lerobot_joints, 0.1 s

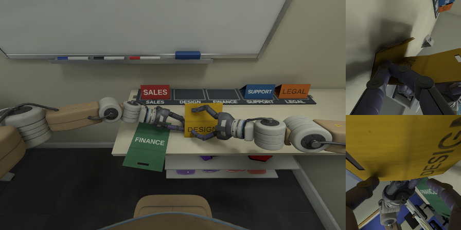R joints 75 55 -100 129 -6 -25 -74, 412 -86 840, 51 73 -45, -66 -1 -75, 70, tips 0 -44 146, 0 43 146. L joints 71 23 -93 84 -18 19 -101, 424 -64 800, 1 -93 -37, 35 -34 87, 0, tips 0 -16 141, 0 -26 158. Torso joints 378. Base. Head 0 50. Camera 111 -1 1242, 64 0 -77, 0 -100 0
{"right_j1.pos": 74.6, "right_j2.pos": 55.5, "right_j3.pos": -99.9, "right_j4.pos": 129.1, "right_j5.pos": -6.0, "right_j6.pos": -24.9, "right_j7.pos": -73.9, "right_grip.pos": 56, "right_thumb_x.pos": 0.0, "right_thumb_y.pos": -44.0, "right_thumb_z.pos": 145.9, "right_index_x.pos": 0.0, "right_index_y.pos": 42.6, "right_index_z.pos": 146.4, "left_j1.pos": 70.9, "left_j2.pos": 23.4, "left_j3.pos": -93.0, "left_j4.pos": 83.6, "left_j5.pos": -17.6, "left_j6.pos": 19.3, "left_j7.pos": -101.3, "left_grip.pos": 0, "left_thumb_x.pos": 0.0, "left_thumb_y.pos": -16.0, "left_thumb_z.pos": 141.2, "left_index_x.pos": 0.0, "left_index_y.pos": -25.7, "left_index_z.pos": 157.9, "t1.pos": 377.7, "forward.pos": 0.0, "left.pos": 0.0, "turn_left.pos": 0.0, "pan.pos": -0.1, "tilt.pos": 50.1}

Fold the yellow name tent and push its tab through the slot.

{"right_j1.pos": 83.2, "right_j2.pos": 51.2, "right_j3.pos": -100.8, "right_j4.pos": 126.4, "right_j5.pos": -18.6, "right_j6.pos": -24.6, "right_j7.pos": -56.2, "right_grip.pos": 56, "right_thumb_x.pos": 0.0, "right_thumb_y.pos": -44.6, "right_thumb_z.pos": 145.9, "right_index_x.pos": 0.0, "right_index_y.pos": 42.8, "right_index_z.pos": 146.4, "left_j1.pos": 70.7, "left_j2.pos": 23.1, "left_j3.pos": -93.3, "left_j4.pos": 83.3, "left_j5.pos": -17.8, "left_j6.pos": 19.0, "left_j7.pos": -101.5, "left_grip.pos": 0, "left_thumb_x.pos": 0.0, "left_thumb_y.pos": -35.7, "left_thumb_z.pos": 124.7, "left_index_x.pos": 0.0, "left_index_y.pos": -19.7, "left_index_z.pos": 157.4, "t1.pos": 377.7, "forward.pos": 0.0, "left.pos": 0.1, "turn_left.pos": 0.0, "pan.pos": -0.2, "tilt.pos": 50.1}
